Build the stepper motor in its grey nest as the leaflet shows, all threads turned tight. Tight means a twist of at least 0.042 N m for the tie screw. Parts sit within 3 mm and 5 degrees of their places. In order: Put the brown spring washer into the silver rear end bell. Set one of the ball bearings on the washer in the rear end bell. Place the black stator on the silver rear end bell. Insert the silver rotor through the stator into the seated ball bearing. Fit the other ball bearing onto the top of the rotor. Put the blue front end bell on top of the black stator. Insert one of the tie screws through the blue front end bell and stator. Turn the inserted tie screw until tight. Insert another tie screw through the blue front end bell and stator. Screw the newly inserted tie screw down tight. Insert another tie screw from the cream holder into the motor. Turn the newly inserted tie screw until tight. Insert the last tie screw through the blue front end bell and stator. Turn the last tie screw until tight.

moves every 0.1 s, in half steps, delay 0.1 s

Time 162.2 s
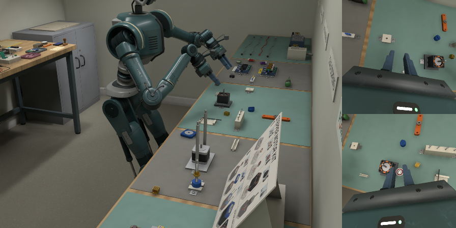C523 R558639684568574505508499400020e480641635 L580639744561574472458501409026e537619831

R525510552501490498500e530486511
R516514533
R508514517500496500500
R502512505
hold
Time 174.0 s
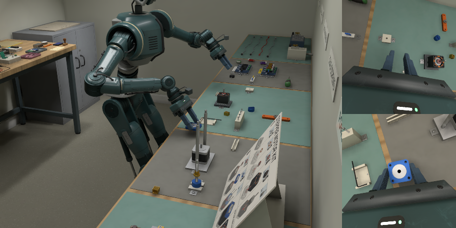C523 R527664613556579475459500409057e423616609 L580639744561574472458501409026e537619831

R555474559500462500500
R554474561500462500500
R550476561500462500500
R547476562500462500500
R543476562500462500500
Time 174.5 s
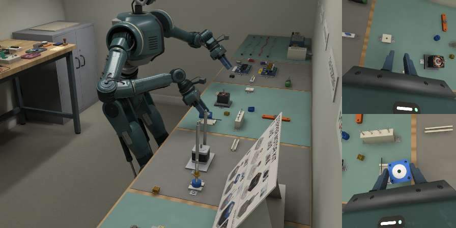C523 R541657629562579495491500400057e435624610 L580639744561574472458501409026e537619831

R541476561500462500500
R538478562500462500500
R536478562502462501500
R532480562503462499500
R528480560501462498500
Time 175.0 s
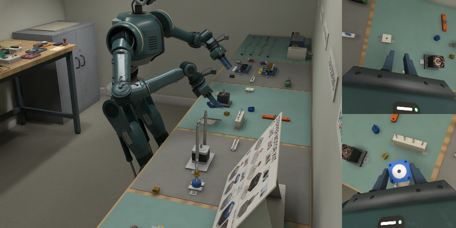C523 R551651645559579516526500403057e450628612 L580639744561574472458501409026e537619831

R525482559500464500500
R523482558500464500500
R520482559500462500500
R519482556500462500500
R515484555500462500500
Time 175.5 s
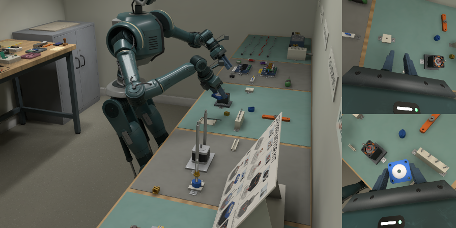C523 R557646661550579535557500418057e464629616 L580639744561574472458501409026e537619831

R512486553500462500500
R511486550501462498500
R509486550500462500500
R508486547500464500500
R505490544500464500500
